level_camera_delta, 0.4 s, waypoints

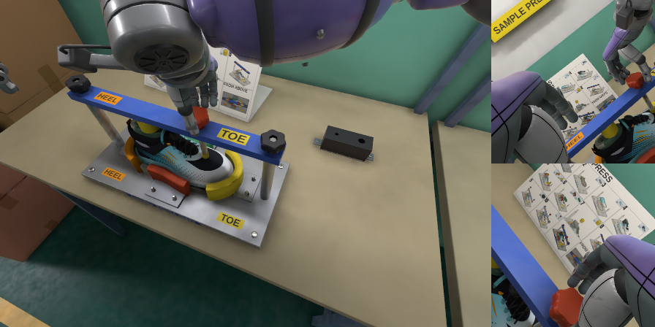R -86 269 297, 1 100 0, -1 0 100, 52, tips 15 13 124, 21 80 126, 4 80 125, -12 80 121. L -310 173 207, 19 94 28, -54 34 -77, 55, tips 15 -12 125, 21 -82 126, 4 -82 125, -13 -82 122. Base. Head 0 54. Camera 491, 0 81 58, 100 0 0

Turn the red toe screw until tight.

R501500499499404500501t500500500i500500500m500501501r500500500 L500500500500500500501t500500500i499499500m500499500r500500500 B500500499
